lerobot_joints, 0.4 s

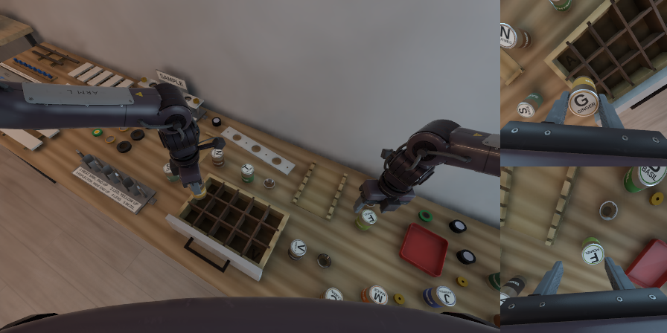R joints 93 66 -121 104 -62 -5 -52, 416 -346 124, 0 0 -100, -3 -100 0, 66. L joints 97 32 -120 96 -63 3 78, 482 155 157, 0 0 -100, -97 -26 0, 45. Torso joints 867. Base. Head 0 55. Camera 128 -2 747, 57 0 -82, 0 -100 0
{"right_j1.pos": 93.1, "right_j2.pos": 66.1, "right_j3.pos": -121.4, "right_j4.pos": 103.8, "right_j5.pos": -61.8, "right_j6.pos": -5.4, "right_j7.pos": -52.4, "right_grip.pos": 60, "left_j1.pos": 97.0, "left_j2.pos": 31.7, "left_j3.pos": -120.1, "left_j4.pos": 95.6, "left_j5.pos": -63.2, "left_j6.pos": 3.2, "left_j7.pos": 78.1, "left_grip.pos": 41, "t1.pos": 866.9, "forward.pos": 0.0, "left.pos": 0.0, "turn_left.pos": 0.0, "pan.pos": -0.1, "tilt.pos": 54.9}

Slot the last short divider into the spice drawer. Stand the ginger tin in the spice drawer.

{"right_j1.pos": 90.9, "right_j2.pos": 67.0, "right_j3.pos": -122.4, "right_j4.pos": 100.3, "right_j5.pos": -58.7, "right_j6.pos": -4.9, "right_j7.pos": -58.2, "right_grip.pos": 60, "left_j1.pos": 97.0, "left_j2.pos": 31.8, "left_j3.pos": -120.1, "left_j4.pos": 95.7, "left_j5.pos": -63.2, "left_j6.pos": 3.1, "left_j7.pos": 78.1, "left_grip.pos": 32, "t1.pos": 867.1, "forward.pos": 0.0, "left.pos": 0.0, "turn_left.pos": 0.0, "pan.pos": -0.2, "tilt.pos": 54.8}
